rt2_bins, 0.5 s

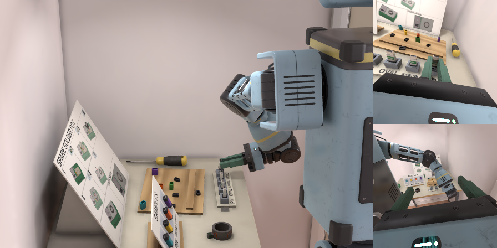R 278 -126 351, 20 97 -10, 98 -19 7, 110. L 436 279 55, 14 96 -24, 99 -14 0, 14. Base. Camera -1276 701 955, 90 -16 -40, -17 -99 1

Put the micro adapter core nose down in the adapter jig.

0 128 128 128 128 128 128 0 128 128 123 126 128 126 236 128 128 128
